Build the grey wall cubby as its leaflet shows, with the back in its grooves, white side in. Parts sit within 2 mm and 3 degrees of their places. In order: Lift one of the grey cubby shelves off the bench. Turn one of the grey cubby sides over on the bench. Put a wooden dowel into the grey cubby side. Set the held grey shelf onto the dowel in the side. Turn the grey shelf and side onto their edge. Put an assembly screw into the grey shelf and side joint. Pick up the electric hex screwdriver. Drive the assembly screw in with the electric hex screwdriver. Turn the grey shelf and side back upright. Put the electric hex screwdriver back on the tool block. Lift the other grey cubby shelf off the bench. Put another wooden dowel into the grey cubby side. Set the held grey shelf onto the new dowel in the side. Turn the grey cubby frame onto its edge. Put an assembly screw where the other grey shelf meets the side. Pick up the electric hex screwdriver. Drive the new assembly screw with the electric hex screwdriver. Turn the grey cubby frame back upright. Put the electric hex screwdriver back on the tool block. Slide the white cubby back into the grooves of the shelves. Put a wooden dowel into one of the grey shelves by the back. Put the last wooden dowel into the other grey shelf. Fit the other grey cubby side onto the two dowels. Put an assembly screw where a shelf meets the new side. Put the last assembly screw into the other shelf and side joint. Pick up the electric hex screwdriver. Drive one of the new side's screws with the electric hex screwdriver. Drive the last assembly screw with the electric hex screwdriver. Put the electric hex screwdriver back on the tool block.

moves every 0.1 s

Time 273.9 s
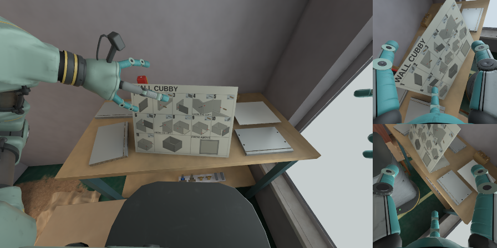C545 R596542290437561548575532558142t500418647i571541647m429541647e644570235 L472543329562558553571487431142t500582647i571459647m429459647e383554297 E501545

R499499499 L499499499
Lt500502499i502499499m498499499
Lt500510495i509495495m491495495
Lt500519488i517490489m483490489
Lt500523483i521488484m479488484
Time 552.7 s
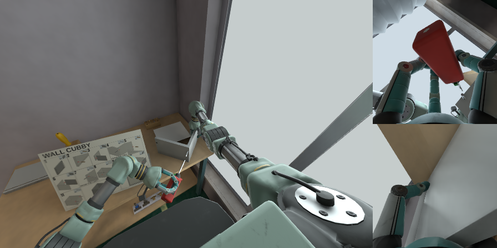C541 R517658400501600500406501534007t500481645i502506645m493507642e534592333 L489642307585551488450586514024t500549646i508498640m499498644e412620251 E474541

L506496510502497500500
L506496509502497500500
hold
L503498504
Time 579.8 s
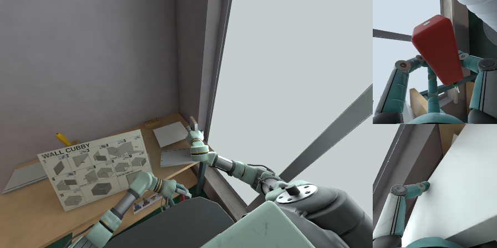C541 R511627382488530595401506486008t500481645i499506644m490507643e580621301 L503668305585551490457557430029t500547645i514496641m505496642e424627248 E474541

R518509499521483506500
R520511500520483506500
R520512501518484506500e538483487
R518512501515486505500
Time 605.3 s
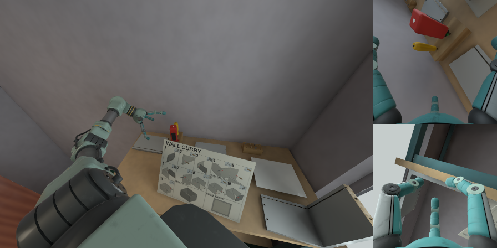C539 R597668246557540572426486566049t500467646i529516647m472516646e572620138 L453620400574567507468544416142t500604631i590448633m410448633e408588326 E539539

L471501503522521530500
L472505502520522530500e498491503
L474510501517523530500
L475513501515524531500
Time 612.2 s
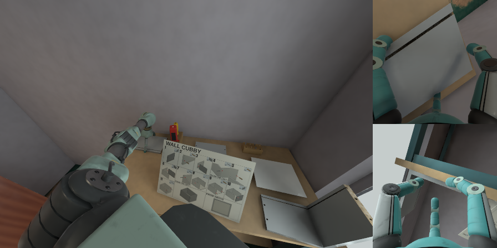C539 R597668246557540572426486566049t500467646i529516647m472516646e572620138 L423668408470595506407469519142t500573646i581461640m420461641e433596336 E539539

L499483499i459506509m539504508
L499478498i456507509m543505508
L500476498i452508508m546506508
L500477498i449509508m549506507
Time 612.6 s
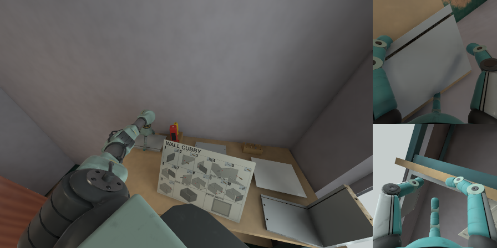C539 R597668246557540572426486566049t500467646i529516647m472516646e572620138 L423663408469595506407469519142t500573646i581461640m420461641e431595336 E539539

L501481499i445510507m552507507
Li442510506m555508506
Li439511506m559509506
L500495498i437511505m561509505
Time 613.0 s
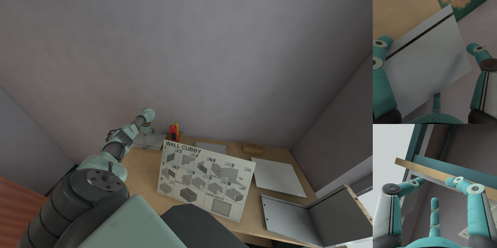C539 R597668246557540572426486566049t500467646i529516647m472516646e572620138 L423660408469595506407469519142t500573646i580461640m420461641e429594336 E539539

Lm563509505
Li436509505m564509504
Lm565508504
Li435508504m565507504
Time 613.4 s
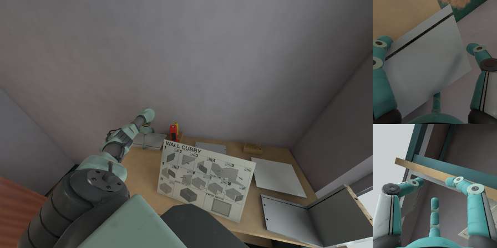C539 R597668246557540572426486566049t500467646i529516647m472516646e572620138 L423660408469595506407469519142t500573646i580461640m420461641e429594336 E539539

Li435507504m566506504
Li434506504m565508504
Li435508504m565507504
Li434507504m566507504
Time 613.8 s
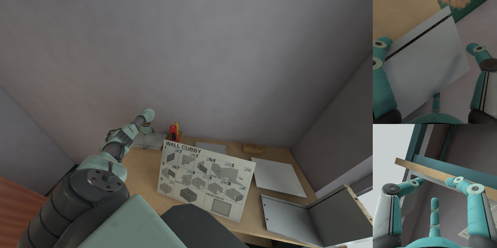C539 R597668246557540572426486566049t500467646i529516647m472516646e572620138 L423660408469595506407469519142t500573646i580460640m420460640e429594335 E539539

Li434507504
Li434506504m567506504
Li433506503
Li433505503m568505503
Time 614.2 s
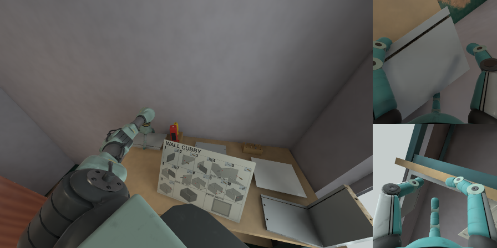C539 R597668246557540572426486566049t500467646i529516647m472516646e572620138 L423660408469595506407469519142t500573646i579458640m419459640e429594336 E539539

Li432505503
Li432505503m569504503
Li432505503
Li432505503m569503503
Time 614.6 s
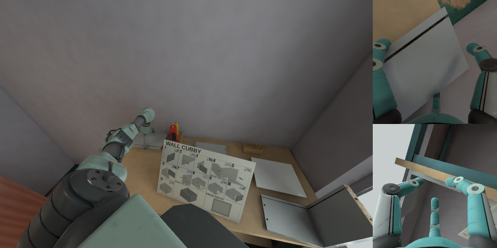C539 R597668246557540572426486566049t500467646i529516647m472516646e572620138 L423660408469595506407469519142t500573646i579455640m419459640e429594336 E539539

Lm570502503
Li432507503
hold
hold
Li433509503
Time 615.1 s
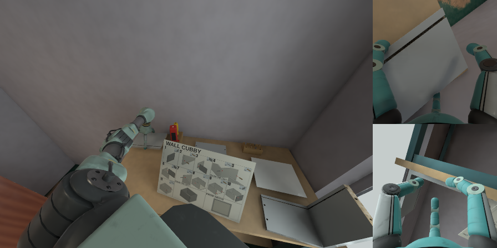C539 R597668246557540572426486566049t500467646i529516647m472516646e572620138 L423660408469595506407469519142t500573646i578452640m419459640e429594336 E539539

Li433510503
hold
Li434510504
Li434511504
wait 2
Li434512504
hold
Li435512504
Li435513504
hold
Li435513505
hold
Li436514505
hold
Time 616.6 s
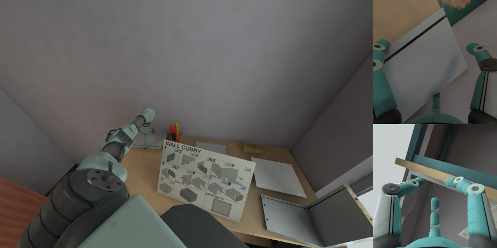C539 R597668246557540572426486566049t500467646i529516647m472516646e572620138 L423660408469595506407469519142t500573646i578453640m419459640e429594336 E539539

hold
Li436514505
hold
hold
hold
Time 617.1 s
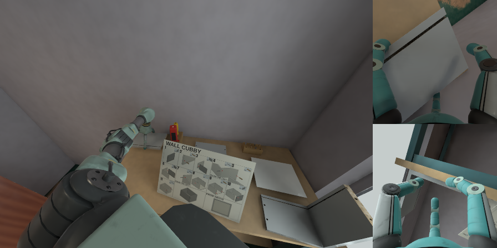C539 R597668246557540572426486566049t500467646i529516647m472516646e572620138 L423660408469595506407469519142t500573646i579454640m419459640e429594336 E539539

Li436514505
hold
hold
hold
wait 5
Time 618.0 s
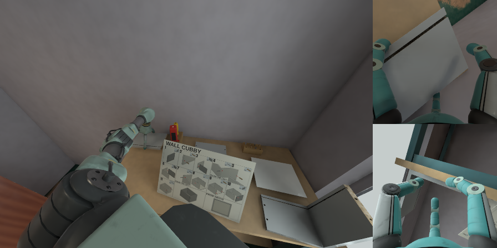C539 R597668246557540572426486566049t500467646i529516647m472516646e572620138 L423660408469595506407469519142t500573646i579454640m419459640e429594336 E539539

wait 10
R500496501498497498500 L502494493501504499500
R499492505496494496500 L504491486501510500500
R498484512494487491500 L506487475501519500500
R496477519492481488500 L507485464501528500500
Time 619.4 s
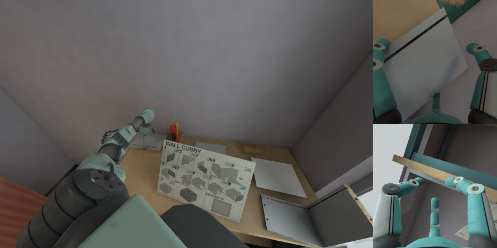C539 R597667247555540573423491563049t500467646i529516647m472516646e574619138 L424658406470595509409468526142t500573646i579454640m419459640e423595332 E539539

R496469526491476484500 L506486455501534500500e437489463
R495465530491474483500 L506488450500538500500e436480461
R495462532492473482500 L505492449500539500500e441473463
R495462532493474482500 L505494449499540500500e447469465
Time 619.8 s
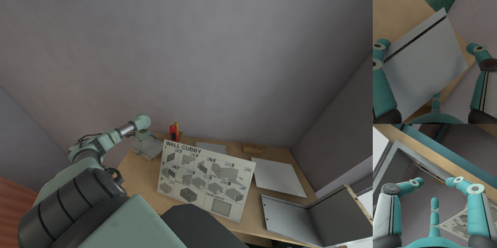C539 R595657257542539582410510542049t500467646i529516647m472516646e589615143 L425655393474594521424467556142t500573646i579455640m419459640e404590321 E539539

R496461533494474481500 L506495449499540499500e454475463
R496460533495474481500 L506495447499540499500e460482460
R496459533496473480500 L506495446499540499500e465492454
R496459532496473480500 L506495444499540500500e470504448
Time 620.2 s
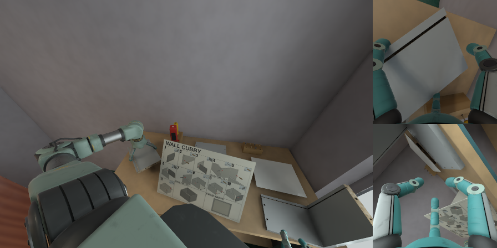C539 R594647266528538588406528519049t500467646i529516647m472516646e603609151 L427655380484594528449467580142t500573646i579455640m419458640e391584309 E539539

R497458531496473479500 L506494444500540500500e474511443
R497459529496474479500 L506494443500540500500e477510442
R498458528497474478500 L505494443500539500500e480506443
R498458526497474478500 L505495444500538501500e484507443
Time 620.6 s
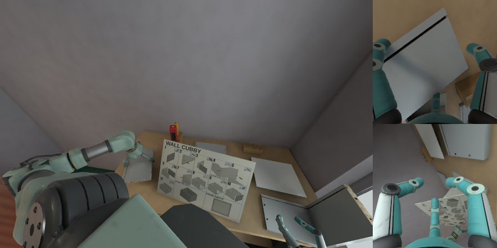C539 R592634277510538592414550488049t500467646i529516647m472516646e617599161 L430654362498595533491467594142t500573646i579455640m419458640e383587292 E539539

R497457524497474478500 L504496452500532500500e491512449
R497457522497475478500 L504496462500525500500e496512460
R496457519497475478500 L503497476500516500500
R496456517498475479500
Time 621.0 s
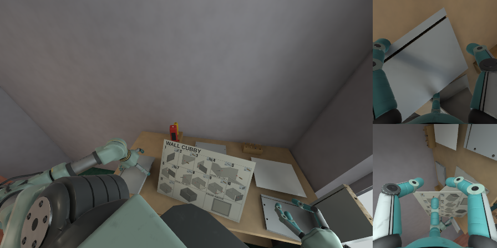C539 R590621285494540591434567466049t500467646i529516647m472516646e627586170 L431653349508594532519467592142t500573646i579455640m419458640e381591278 E539539

R495455514499475479500
R494453510500475479500
R492452506501476480500 L499498498499500500500
R490450501502476480500
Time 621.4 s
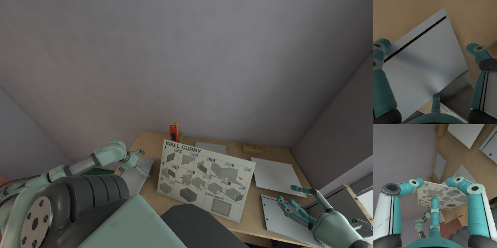C539 R588610288481543588457577453049t500467646i529516647m472516646e634570176 L431654348509594532522467592142t500573646i579455640m419458640e381591276 E539539

R488448497503477482500 L499497498
R487447493504478482500 Li435513505
R485445490506479484500
R484445486508480485500
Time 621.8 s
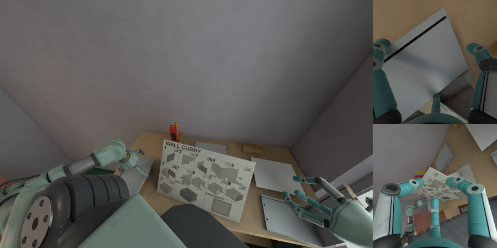C539 R585595288470546584485584448049t500467646i529516647m472516646e636552178 L431653348509594532522467592142t500573646i579455640m419458640e380591276 E539539

R482445483509481487500
R481447482510483488500
R483454483509487490500
R487465486508490493500
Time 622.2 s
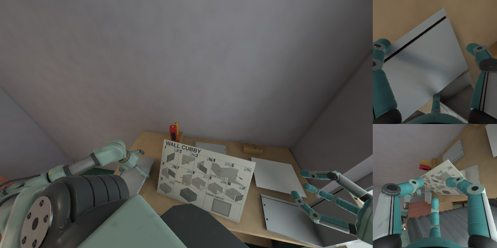C539 R578577283459543581508590456049t500467646i529516647m472516646e634536174 L431653348509594532522467592142t500573646i579455640m419458640e380591276 E539539

R492478491505494496500
R496488495
hold
hold
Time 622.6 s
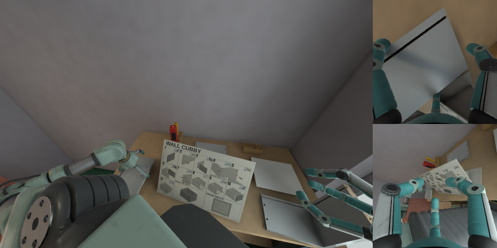C539 R577572281457541580513591461049t500467646i529516647m472516646e633531173 L431653348509594532522467592142t500573646i579455640m419458640e381591276 E539539

hold
R499499498
hold
hold
hold
